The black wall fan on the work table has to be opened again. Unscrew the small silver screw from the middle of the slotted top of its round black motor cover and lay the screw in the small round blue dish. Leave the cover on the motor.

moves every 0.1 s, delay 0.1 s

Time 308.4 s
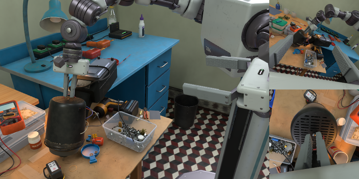C529 R442608419486593467403493523012e491527491 L533555362422513561559480579104e634588330

R501499502491557480500
R501499501491557480500
R502500501491557480500
R502500501492558480500
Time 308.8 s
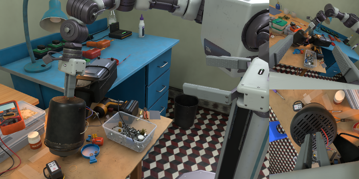C529 R442608420486593467440519578012e490531491 L533554362422513561559480579104e634588330

R501500501492558479500
R501499501491557480500
R502499501491557480500e500506497
R501499502491557480500e500502497
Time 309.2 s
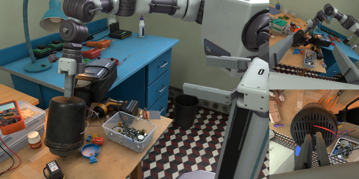C529 R442608419486593467520535592012e489537490 L533554362422513561559480579104e634588330

R501498502491557480500e500500496
R502499501491558480500e500501496
R501500501492557480500e501501496
R501500501492557480500e501501496
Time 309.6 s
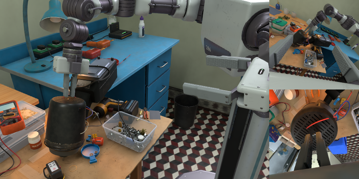C529 R442608419486593467590526535012e489537490 L533555362422513561559480579104e634588330

R501499501492555481500e501500496
R501499502493544485500
R501499502495530490500e500500497
R501500502496522492500
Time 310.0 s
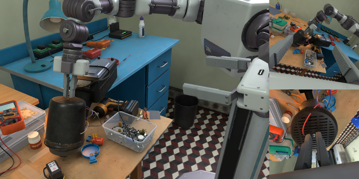C529 R442608419486593467595504470012e489538491 L533555362422513561559480579104e634588330

R502500501497519493500
R502501501497519493500e501500496
R501500500497521493500
R501500501495533489500e501498496
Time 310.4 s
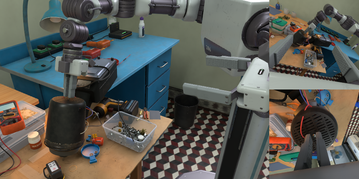C529 R442608419486593467583493445012e489538490 L533555362422513561559480579104e634588330

R501500501493543485500
R501500502495533488500
hold
R501499501499503499500
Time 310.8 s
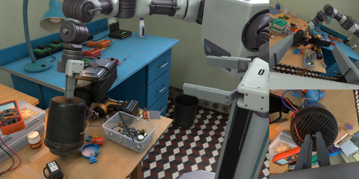C529 R441608419486593467551478417012e489539490 L533554362422513561559480579104e634588330

hold
hold
hold
R502503500499507498500
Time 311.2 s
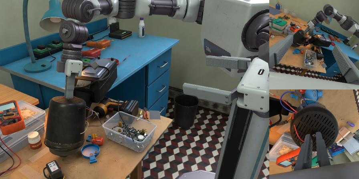C529 R441608419486593467548477415012e489539490 L533554362422513561559480579104e634588330

R502505499498513496500
R502505499498512497500
R501502500
hold
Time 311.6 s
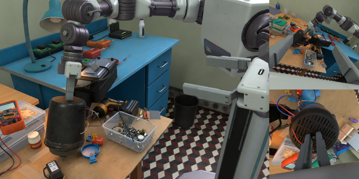C529 R442610418486593467537474411012e489541490 L533555362422513561559480579104e634588330

hold
R501500501500500500495
hold
hold
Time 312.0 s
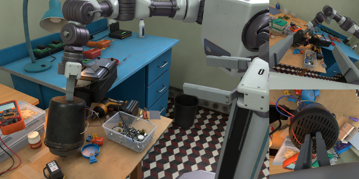C529 R442610418485593467536474410010e489541490 L533554362422513561559480579104e634588330

hold
R502499501500496501500
R502499501503478508500e501491497
R501499502507458515500
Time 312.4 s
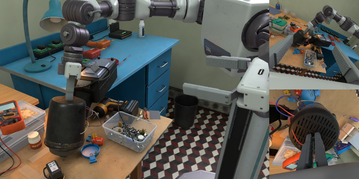C529 R442610418485593467537474411007e489541490 L533554362422513561559480579104e634588330

R501499502509446519500
R501499501509443520500
R501498501509442521500
R501498501509443521500
